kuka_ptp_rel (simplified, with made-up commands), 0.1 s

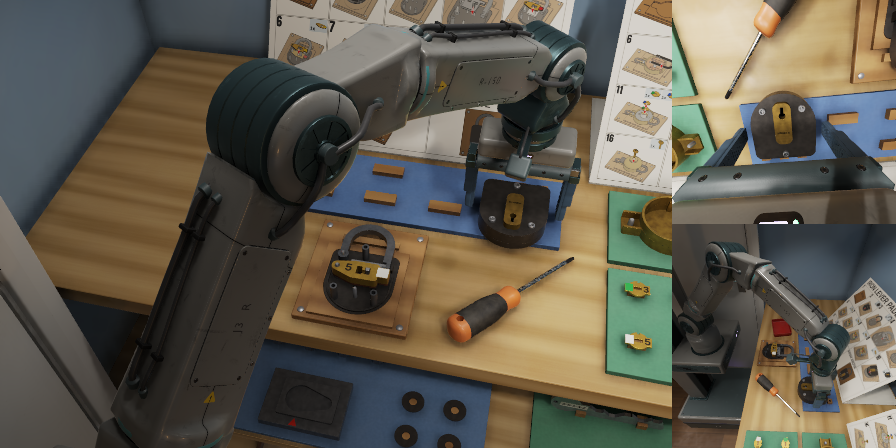R joints 18 37 -18 78 12 67 -37, 573 -287 890, 0 1 -100, 1 100 1, 106. Torso joints 383. Camera -93 -257 1584, 63 21 -75, 25 -97 -6

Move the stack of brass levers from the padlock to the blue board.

PTP_REL {A1 -1.12, A2 -2.71, A3 -0.20, A4 2.91, A5 -0.64, A6 -0.28, A7 0.69}
